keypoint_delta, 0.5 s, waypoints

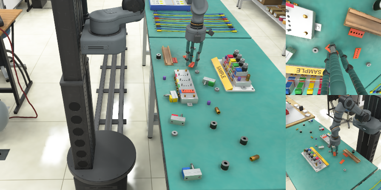R 279 732 1333, 0 100 0, -86 0 51, 36. Base. Camera 759, 2 58 81, 100 -3 0

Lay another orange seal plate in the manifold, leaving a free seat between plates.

R473449417478499485519499514 B500500500
